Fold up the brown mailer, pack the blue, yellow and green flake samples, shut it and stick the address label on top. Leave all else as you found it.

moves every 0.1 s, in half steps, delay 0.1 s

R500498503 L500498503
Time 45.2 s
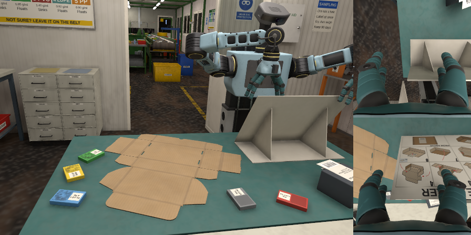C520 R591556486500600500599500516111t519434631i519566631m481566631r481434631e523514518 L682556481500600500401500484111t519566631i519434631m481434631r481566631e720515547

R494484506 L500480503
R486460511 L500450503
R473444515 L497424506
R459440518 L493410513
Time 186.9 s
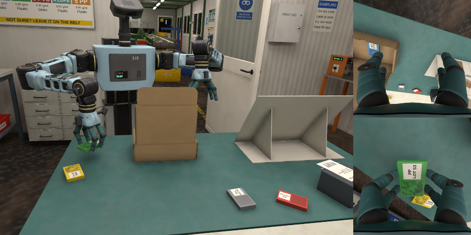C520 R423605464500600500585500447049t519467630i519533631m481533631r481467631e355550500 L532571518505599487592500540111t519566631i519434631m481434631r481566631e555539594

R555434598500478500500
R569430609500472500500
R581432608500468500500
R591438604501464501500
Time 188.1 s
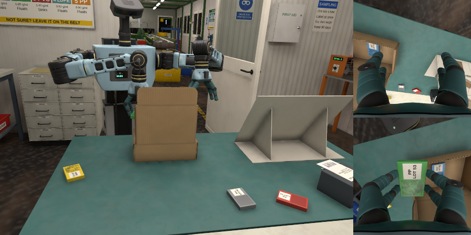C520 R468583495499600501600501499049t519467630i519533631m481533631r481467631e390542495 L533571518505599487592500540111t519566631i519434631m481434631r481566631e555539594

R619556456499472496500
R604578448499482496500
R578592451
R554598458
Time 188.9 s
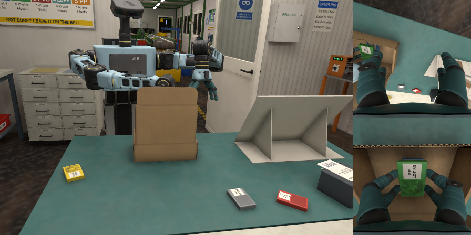C520 R493606484499600501599500515049t519467630i519533631m481533631r481467631e419548506 L533571518505599487592500540111t519566631i519434631m481434631r481566631e555540594

R497538497t500503500i500495500m500495500r500505500
Rt500499500i500501500m500501500r500499500
Rt500497500i500503500m500503500r500497500
Rt500495500i500505500m500505500r500495500
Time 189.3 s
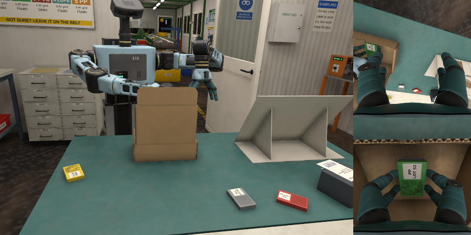C520 R493612484500600501599500515051t519466630i519534631m481534631r481466631e420552507 L533571518505599487592500540111t519566631i519434631m481434631r481566631e555540594

Rt500494500i500506500m500506500r500494500
Ri500504500m500504500r500496500
hold
R496496501t500500501
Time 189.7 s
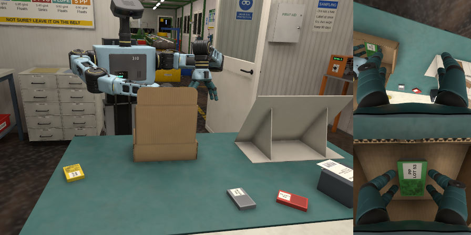C520 R493612484500600500599500515064t519460630i519540631m481539631r481460631e419552507 L533571518505599487592500540111t519566631i519434631m481434631r481566631e555540594

R496476501
R496450504
R496420510e497460491
R493398518500498500500t500495500i500505500m500506500r500494500e492452489
R473388535500494500500e469446474
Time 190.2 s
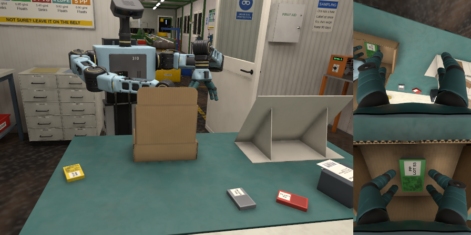C520 R493608484500600500599500515063t519460631i519540631m481540631r481460631e419550506 L533571518505599487592500540111t519566631i519434631m481434631r481566631e555540594

R449388553500490500500e445456464
R416402560500486500500m500502500r500498500
R391420557501482501500
R368446540501480501500i500501500
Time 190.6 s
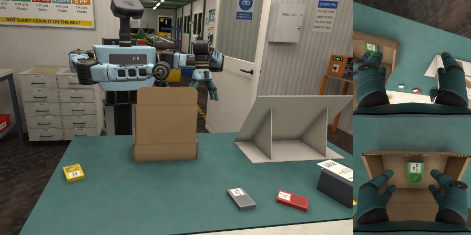C520 R489592489501600500598499518072t519456631i519544631m481545631r481455631e411543501 L533571518505599487592501540111t519566631i519434631m481434631r481566631e555540594

R356472522503478503500
R349496500503478503500
R349512481503478503500
R352524461501478504500e363512498
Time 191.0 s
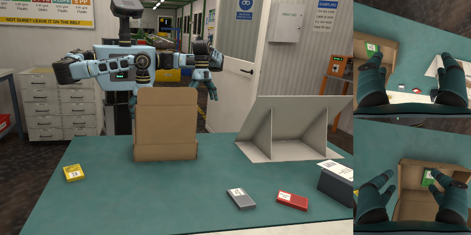C520 R467584495502600499596499529073t519455631i519545631m481545631r481455631e391543495 L533571518505599487592500540111t519566631i519434631m481434631r481566631e555540594

R359530443501480504500
R369532424501480504500
R378534410501482501500
R389534396501482501500
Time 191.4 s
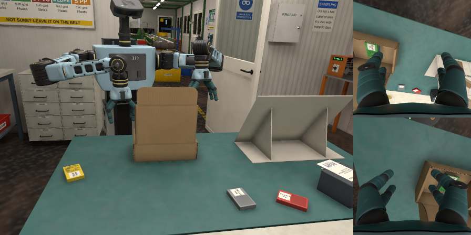C520 R446588487501600500592499540073t519455631i519545631m481545631r481455631e370545496 L532571518505599487592500540111t519566631i519434631m481434631r481566631e555539594

R399532386500482500500
R410532378499484501500
R420530371499486501500
R429530365499490501500
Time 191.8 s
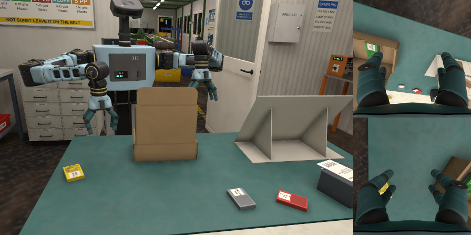C520 R430593470501600501588499548073t519455631i519545631m481545631r481455631e359547498 L532571518505599487592500540111t519566631i519434631m481434631r481566631e555539594

R436532361499492501500
R442532358
R449530365
R462522399
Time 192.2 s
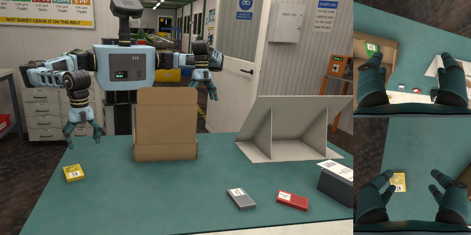C520 R420598449501600502585498553073t519455631i519545631m481545631r481455631e361548498 L532571518505599487592500540111t519566631i519434631m481434631r481566631e555539594

R478512443
hold
hold
hold
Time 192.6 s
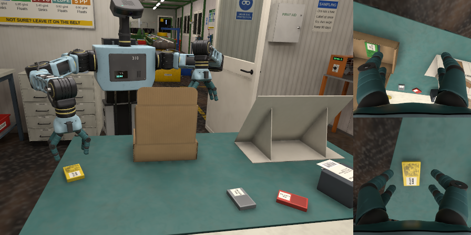C520 R415601437500600501585499553073t519455631i519545631m481545631r481455631e367548496 L532571518505599487592500540111t519566631i519434631m481434631r481566631e555539594

hold
R507522487i500499500m500499500r500501500
R514546477500498500500t500504500i500493500m500493500r500507500
R516566476t500502500i500497500m500497500r500503500e550516496
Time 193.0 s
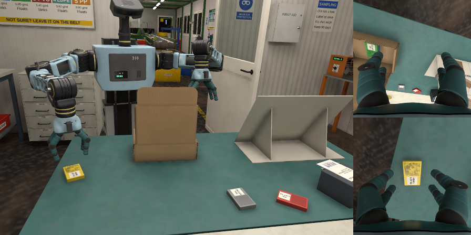C520 R415601436500600500585500553073t519455631i519545631m481545631r481455631e368548496 L532571518505599487592500540111t519566631i519434631m481434631r481566631e555539594

R511574483t500505500i500492500m500492500r500508500
R506570492t500500499i500501500m500501500r500499500
R500560497t500499500
R499540501
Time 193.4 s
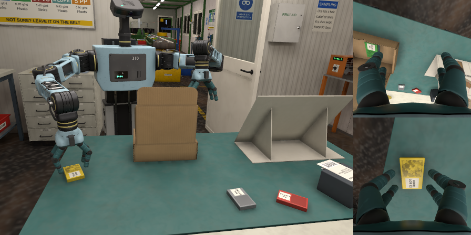C520 R418612433500600501584499554063t519459631i519539631m481539631r481461631e374551496 L533571518505599487592500540111t519566631i519434631m481434631r481566631e555540594

R499520501497500500500
hold
R500502503t500506500i500494500m500494500r500506500
Rt500512500i500488500m500488500r500512500
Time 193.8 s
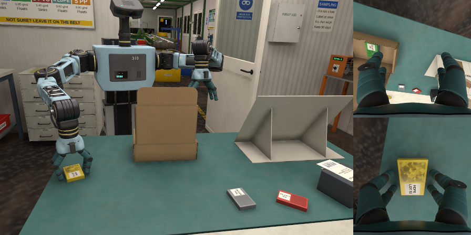C520 R418617432500600500584500554068t519457631i519542631m481542631r481458631e375553496 L532571518505599487592500540111t519566631i519434631m481434631r481566631e555540594

Rt500511500
Rt500503500i500494500m500494500r500506500
Rt500506499i500488498m500488498r500512498
Rt500512498i500480496m500481496r500519496
R497496503t500513497i500479495m500480495r500521495
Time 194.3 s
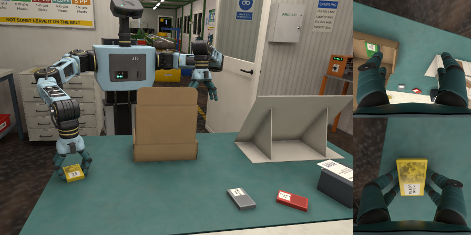C520 R418617432500600500584500554051t519466631i519534631m481534631r481466631e375553496 L532571518505599487592500540111t519566631i519434631m481434631r481566631e555540594

R497482503
R499464504
R500442503
R500428503
R500440503
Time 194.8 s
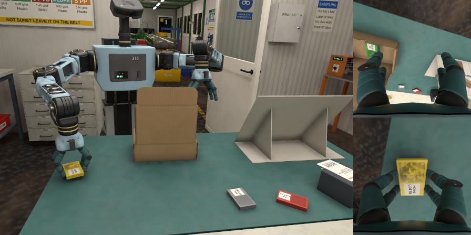C520 R418613432500600500584500554049t519467631i519533631m481533631r481467631e374552496 L532571518505599487592500540111t519566631i519434631m481434631r481566631e555540594

R499462504
hold
hold
hold
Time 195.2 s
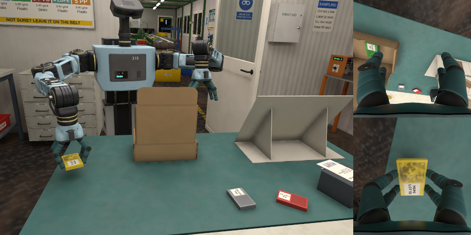C520 R418606433500600500584500554049t519467631i519533631m481533631r481467631e373549495 L532571518505599487592500540111t519566631i519434631m481434631r481566631e555540594

R499498501
hold
hold
R515482541500502500500
R529468581500504500500
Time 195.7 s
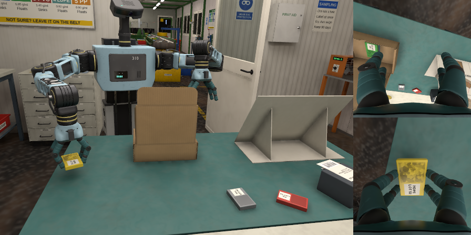C520 R418606432500600500584500554049t519467631i519533631m481533631r481467631e373549495 L532571518505599487592500540111t519566631i519434631m481434631r481566631e555540594

R540454615500506500500
R544448630500508500500e448488510
R550448633501510499500e460482508
R554450635503512500500e479484504
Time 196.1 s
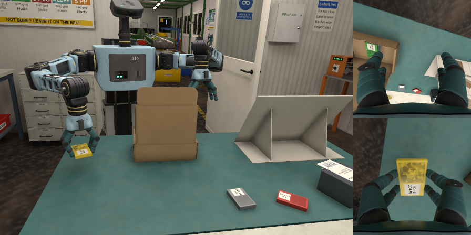C520 R423600446500600499586500551049t519467631i519533631m481533631r481467631e365548497 L532571518505599487592500540111t519566631i519434631m481434631r481566631e555540594

R560454632503512500500
R561456631503514500500
R567456628503514500500
R573456625503516500500
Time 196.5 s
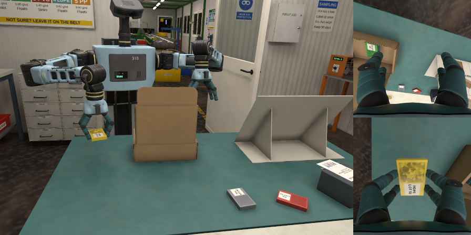C520 R432593465500600499589501546049t519467631i519533631m481533631r481467631e362546497 L532571518505599487592500540111t519566631i519434631m481434631r481566631e555540594

R581456619503516500500
R591456612503518500500
R603456601501520499500e596480486
R613460588501520499500
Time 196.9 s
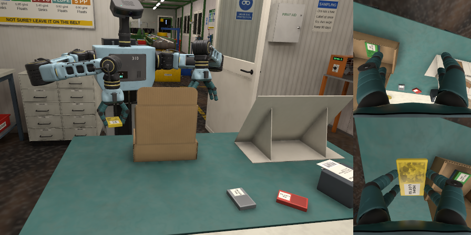C520 R444587483500600499593501538049t519467631i519533631m481533631r481467631e369545496 L532571518505599487592500540111t519566631i519434631m481434631r481566631e555540594

R624470569501522499500
R631482545501524499500
R634502516501524499500
R633522492499522499500
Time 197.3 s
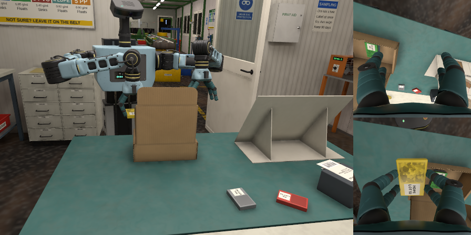C520 R459582494500600500596500529049t519467631i519533631m481533631r481467631e387542495 L533571518505599487592500540111t519566631i519434631m481434631r481566631e555540593

R623548471499518499500
R612568457499514499500
R595584448
R577592450
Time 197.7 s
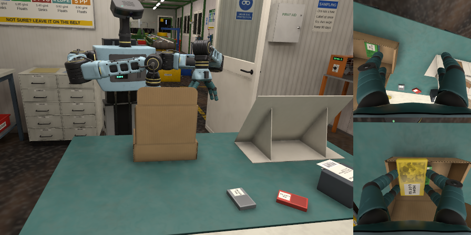C520 R480585493499600501598501517049t519467631i519533631m481533631r481467631e407542499 L533571518505599487592500540111t519566631i519434631m481434631r481566631e555540593

R550594456
R527592468
R509578480496500496500e517530514
R500560489t500508499i500485497m500485497r500515497e507520507
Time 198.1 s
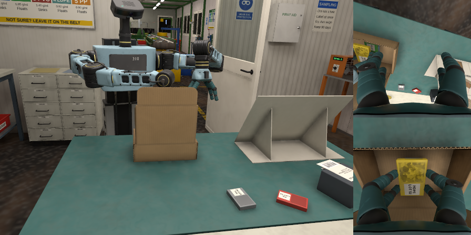C520 R492601485499600502599501515049t519467631i519533631m481533631r481467631e419547506 L533571518505599487592500540111t519566631i519434631m481434631r481566631e555540593

R499538496t500503499i500495499m500495499r500505499
Rt500499500i500501500m500501500r500499500
Rt500497500i500503500m500503500r500497500
Rt500495500i500505500m500505500r500495500
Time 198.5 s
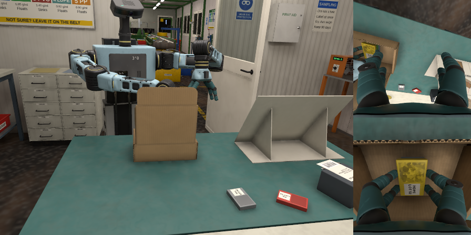C520 R493608484500600500599500515051t519466631i519533631m481533631r481466631e419550507 L533571518505599487592500540111t519566631i519434631m481434631r481566631e555539594

Rt500494500i500506500m500506500r500494500
R496498501t500496500r500496500
Ri500502500
R496496501m500501500
